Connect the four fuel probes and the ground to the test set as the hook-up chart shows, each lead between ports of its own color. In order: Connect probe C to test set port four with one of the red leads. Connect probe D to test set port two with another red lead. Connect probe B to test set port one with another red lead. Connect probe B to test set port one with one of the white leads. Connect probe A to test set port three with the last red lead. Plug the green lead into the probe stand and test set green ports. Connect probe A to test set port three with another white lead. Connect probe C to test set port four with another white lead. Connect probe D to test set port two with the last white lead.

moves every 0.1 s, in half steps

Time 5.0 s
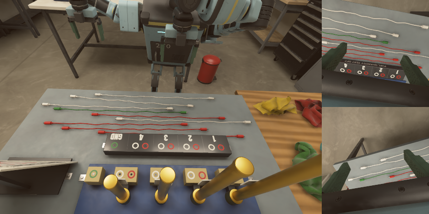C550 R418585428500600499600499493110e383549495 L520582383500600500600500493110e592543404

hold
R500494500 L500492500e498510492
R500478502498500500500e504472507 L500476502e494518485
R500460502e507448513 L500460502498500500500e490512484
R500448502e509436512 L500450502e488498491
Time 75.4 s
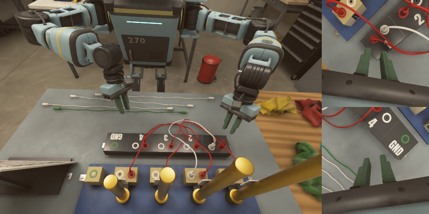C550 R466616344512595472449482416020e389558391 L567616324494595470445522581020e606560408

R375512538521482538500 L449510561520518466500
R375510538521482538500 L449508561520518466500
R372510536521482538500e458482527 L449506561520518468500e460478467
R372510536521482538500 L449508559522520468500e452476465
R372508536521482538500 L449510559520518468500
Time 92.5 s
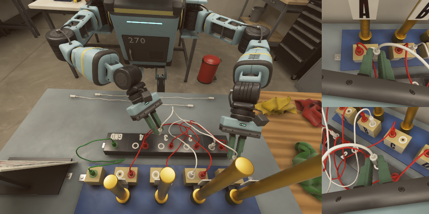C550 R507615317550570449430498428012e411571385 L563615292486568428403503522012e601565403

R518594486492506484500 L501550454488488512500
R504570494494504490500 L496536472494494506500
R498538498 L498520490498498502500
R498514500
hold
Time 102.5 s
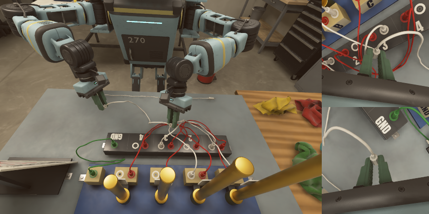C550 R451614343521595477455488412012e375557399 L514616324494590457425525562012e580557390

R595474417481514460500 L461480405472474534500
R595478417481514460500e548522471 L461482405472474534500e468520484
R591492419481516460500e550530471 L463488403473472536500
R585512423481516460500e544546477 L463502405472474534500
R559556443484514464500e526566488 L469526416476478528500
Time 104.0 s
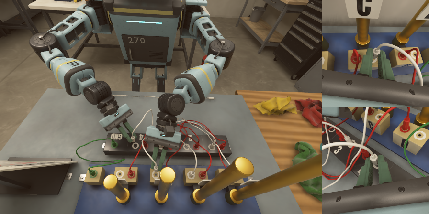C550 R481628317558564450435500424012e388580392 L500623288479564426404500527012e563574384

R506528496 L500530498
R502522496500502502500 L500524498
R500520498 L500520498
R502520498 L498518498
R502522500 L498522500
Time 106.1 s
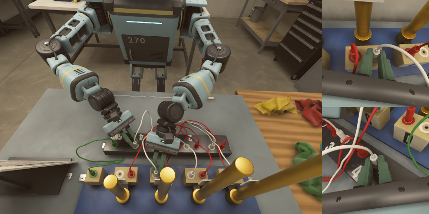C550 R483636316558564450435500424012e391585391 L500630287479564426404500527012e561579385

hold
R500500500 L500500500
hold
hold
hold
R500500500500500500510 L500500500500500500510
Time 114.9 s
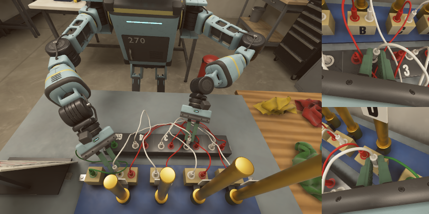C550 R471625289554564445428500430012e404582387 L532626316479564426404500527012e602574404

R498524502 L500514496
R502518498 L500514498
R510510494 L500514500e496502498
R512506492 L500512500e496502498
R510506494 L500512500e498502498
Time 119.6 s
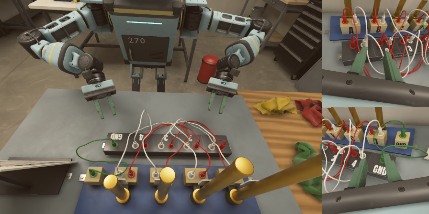C550 R458610335538548421410500457033e365585408 L560610341468547418407501537033e627571444

R501494568492514496500e494516512 L550494513494504504500
R501498536496508498500 L526496506
hold
R500500500
hold
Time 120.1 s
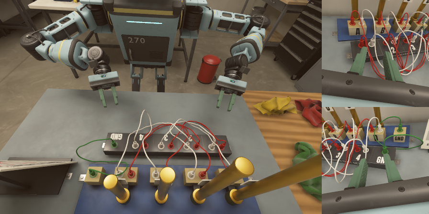C550 R457609344533544417407500463033e364587410 L567609343465544417408500538033e629570451

hold
hold
hold
hold
hold
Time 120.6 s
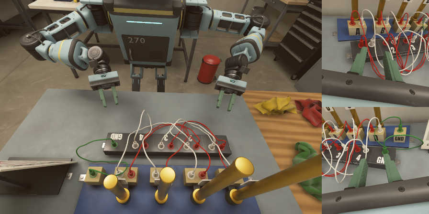C550 R458609344533544417407500463033e364587409 L567609343466544417408500538033e629570451

hold
hold
hold
hold
hold
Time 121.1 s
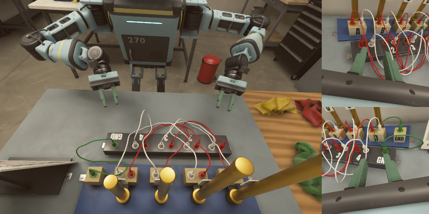C550 R458609344533544417407500463033e364587409 L567609343466544417408500538033e629570451

done
